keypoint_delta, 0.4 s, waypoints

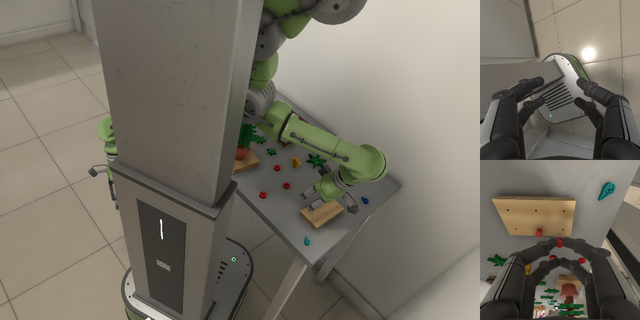R 314 783 604, -22 94 27, -76 1 -65, 4, tips 18 -10 146, 18 10 146, -18 5 144, -18 -7 144. L -275 1031 720, 9 91 -41, -43 41 80, 50, tips 18 33 147, 18 -33 147, -18 -33 147, -18 33 147. Base. Camera 1630, 10 73 68, 99 -13 0

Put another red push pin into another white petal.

R567484562456488500471488500t500507497i500489495m500493496r500507497 L500500500498502504502498496t500500500i500500500m500500500r500500500 B500500500
